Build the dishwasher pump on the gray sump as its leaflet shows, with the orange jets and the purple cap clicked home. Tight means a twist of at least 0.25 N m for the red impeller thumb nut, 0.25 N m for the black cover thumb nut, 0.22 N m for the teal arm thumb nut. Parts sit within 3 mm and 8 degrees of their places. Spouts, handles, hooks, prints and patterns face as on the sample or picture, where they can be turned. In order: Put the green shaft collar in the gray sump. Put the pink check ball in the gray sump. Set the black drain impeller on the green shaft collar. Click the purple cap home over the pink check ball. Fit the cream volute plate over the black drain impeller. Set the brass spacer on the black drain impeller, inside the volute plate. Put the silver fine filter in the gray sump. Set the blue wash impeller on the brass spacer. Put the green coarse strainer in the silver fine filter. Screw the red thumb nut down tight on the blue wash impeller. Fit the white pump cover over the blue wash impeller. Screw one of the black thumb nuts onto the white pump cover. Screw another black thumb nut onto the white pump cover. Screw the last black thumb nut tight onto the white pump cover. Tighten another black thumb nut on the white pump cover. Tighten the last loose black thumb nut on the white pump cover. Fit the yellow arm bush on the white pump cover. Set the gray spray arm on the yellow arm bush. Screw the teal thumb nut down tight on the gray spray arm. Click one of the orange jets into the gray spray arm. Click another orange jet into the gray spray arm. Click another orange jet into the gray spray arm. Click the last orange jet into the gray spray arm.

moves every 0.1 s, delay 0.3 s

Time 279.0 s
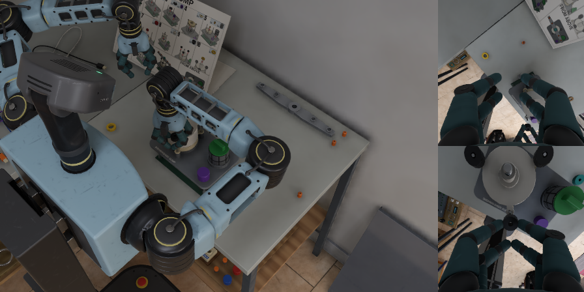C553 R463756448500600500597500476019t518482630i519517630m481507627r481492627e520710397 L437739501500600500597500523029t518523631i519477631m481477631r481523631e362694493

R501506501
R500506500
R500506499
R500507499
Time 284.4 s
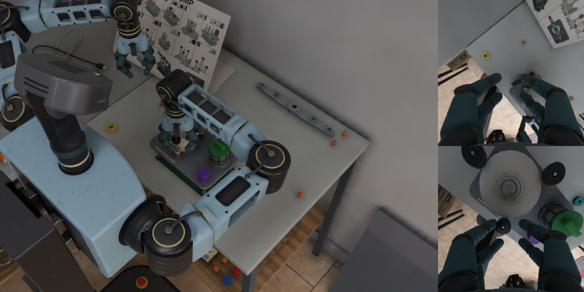C553 R467762453499600499600501498028t519476631i519521631m481521631r481479631e519712398 L437739501500600500597500523029t518523631i519477631m481477631r481523631e362694493

R494500472
R510500478i500494499
R527500488i500492499
R527499502
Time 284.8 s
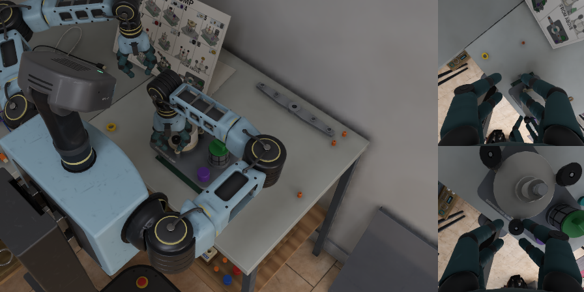C553 R462762449500600500600500497031t519480631i519527632m481521631r481479631e519712398 L437739501500600500597500523029t518523631i519477631m481477631r481523631e362694493

R514500513i500499500
R507500521
R505500525
R490500522t501507499
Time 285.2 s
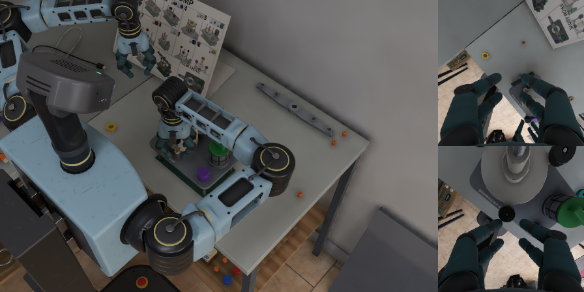C553 R467762446499600500600501497026t519479631i519521631m481521631r481479631e523712393 L437739500500600500597500523029t518523631i519477631m481477631r481523631e362694493

R474501512t501510498
R475500496t500510498
R485500484t500502500
R492500476t500499501
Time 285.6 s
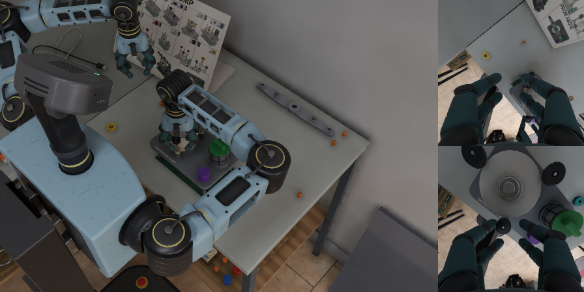C553 R467762453499600499600501498029t519476632i519522631m481521631r481479631e519712398 L437739501500600500597500523029t518523631i519477631m481477631r481523631e362694493

R494500473i500497499
R510500477t500498500i500493498
R528499486i500491498
R527499501
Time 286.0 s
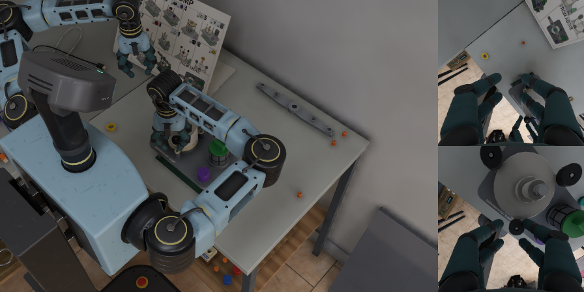C553 R462762450500600500600500497032t519480631i519528632m481521631r481479631e519712398 L437739501500600500597500523029t518523631i519477631m481477631r481523631e362694493

R514500513i500499500
R506500522
R506500525
R500500522t501506499
